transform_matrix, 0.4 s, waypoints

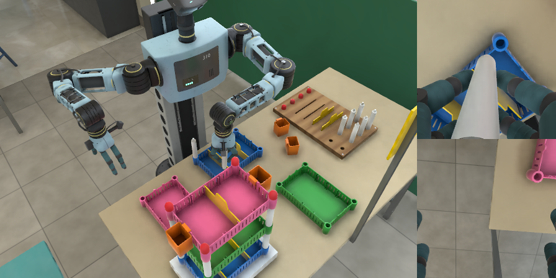R 232 -451 200, 0 0 -100, 98 22 0, 112, tips 19 -66 131, 19 66 131, -19 66 131, -19 -66 131. L 402 -72 130, -3 2 -100, -55 -83 0, 13, tips 18 13 131, 19 -17 131, -19 -5 128, -19 7 128. Base. Camera 1115 -521 1144, -59 32 -74, 52 85 -5
right matrix: -0.216 0.976 0.000 0.232 0.976 0.216 0.001 -0.451 0.001 0.000 -1.000 0.200; gripper: 0.112; thumb: 0.019 -0.066 0.131; index: 0.019 0.066 0.131; middle: -0.019 0.066 0.131; ring: -0.019 -0.066 0.131
left matrix: 0.832 -0.555 -0.027 0.402 -0.554 -0.832 0.023 -0.072 -0.035 -0.004 -0.999 0.130; gripper: 0.013; thumb: 0.018 0.013 0.131; index: 0.019 -0.017 0.131; middle: -0.019 -0.005 0.128; ring: -0.019 0.007 0.128
base: 0.000 0.000 0.000

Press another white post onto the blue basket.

right matrix: -0.216 0.976 0.002 0.232 0.976 0.216 0.001 -0.450 0.001 0.002 -1.000 0.200
left matrix: 0.801 -0.598 -0.025 0.396 -0.598 -0.801 0.015 -0.094 -0.029 0.003 -1.000 0.089; gripper: 0.000; thumb: 0.018 0.002 0.127; index: 0.019 0.000 0.124; middle: -0.019 0.001 0.125; ring: -0.019 0.000 0.125
